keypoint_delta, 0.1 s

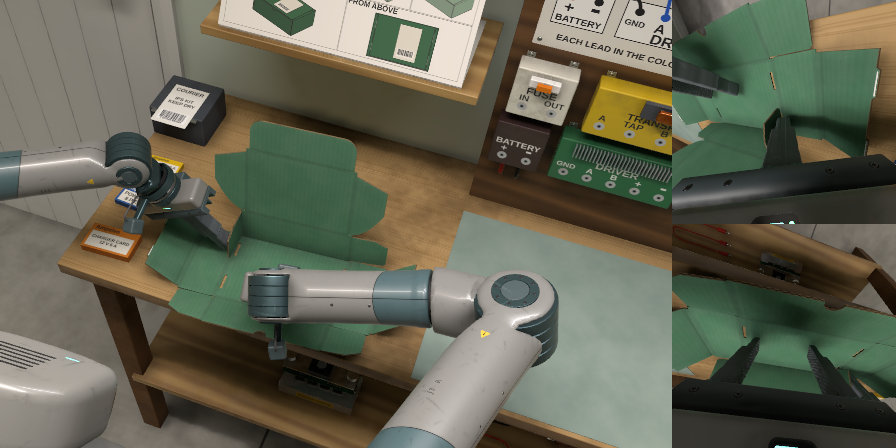R -18 1089 728, 11 81 57, -98 0 19, 85. L -153 1076 827, 52 85 6, -83 48 27, 0. Base. Camera 1869, 4 78 63, 100 -5 0

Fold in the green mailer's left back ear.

R501512503501502497502501499 L535501486500500514500500514 B500500500
